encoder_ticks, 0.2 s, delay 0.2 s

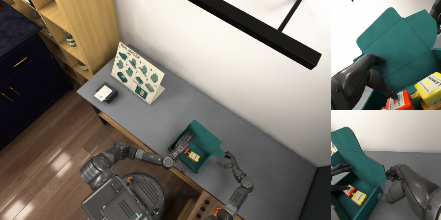R joints 56 27 -44 41 108 -64 -18, 605 -176 130, -27 71 -65, 93 36 0, 52, tips 15 13 124, 21 80 125, 4 81 125, -12 81 122, -27 83 109. L joints 26 14 -61 91 -53 -65 86, 539 41 99, 73 7 -68, -67 -8 -73, 96, tips 16 13 123, 21 -105 124, 4 -107 125, -13 -107 122, -28 -104 102. Torso joints 365. Base. Camera 125 -14 1374, 33 24 -91, 73 -68 8
2683,2360,1548,2512,3281,1322,1839,52,15,13,124,21,80,125,4,81,125,-12,81,122,-27,83,109,2345,2213,1352,3089,1442,1305,3022,96,16,13,123,21,-105,124,4,-107,125,-13,-107,122,-28,-104,102,365,0,0,2048

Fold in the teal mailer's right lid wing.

2599,2448,1547,2721,3254,1415,1975,52,15,13,124,21,80,125,4,81,125,-12,82,122,-28,83,109,2341,2212,1344,3067,1421,1310,3044,96,16,29,116,21,-105,124,4,-108,125,-12,-107,122,-28,-104,102,365,0,0,2048
